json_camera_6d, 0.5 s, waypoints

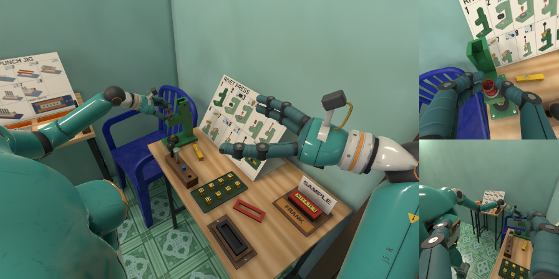R 69 -27 377, -85 -28 44, 51 -57 64, 126, tips 0 -75 146, 12 74 147, -12 74 147. L -171 -119 914, 68 14 72, 35 80 -48, 17, tips 0 17 146, 12 -16 146, -12 -18 147. Base. Camera 670, 0 -77 -63
{"right": {"position": [0.069, -0.027, 0.377], "rotation": [-0.072, -0.776, -0.626, 0.514, -0.567, 0.644], "gripper": 0.126, "thumb": [0.000, -0.075, 0.146], "index": [0.012, 0.074, 0.147], "middle": [-0.012, 0.074, 0.147]}, "left": {"position": [-0.171, -0.119, 0.914], "rotation": [0.645, -0.580, -0.498, 0.351, 0.804, -0.481], "gripper": 0.017, "thumb": [0.000, 0.017, 0.146], "index": [0.012, -0.016, 0.146], "middle": [-0.012, -0.018, 0.147]}, "base": [0.000, 0.000, 0.000]}

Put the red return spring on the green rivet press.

{"right": {"position": [0.069, -0.027, 0.376], "rotation": [-0.072, -0.776, -0.626, 0.514, -0.567, 0.644], "gripper": 0.126, "thumb": [0.000, -0.075, 0.146], "index": [0.012, 0.074, 0.147], "middle": [-0.012, 0.074, 0.147]}, "left": {"position": [-0.174, -0.121, 0.909], "rotation": [0.645, -0.580, -0.498, 0.351, 0.803, -0.481], "gripper": 0.026, "thumb": [0.000, 0.023, 0.146], "index": [0.012, -0.022, 0.146], "middle": [-0.012, -0.023, 0.147]}, "base": [0.000, 0.000, 0.000]}
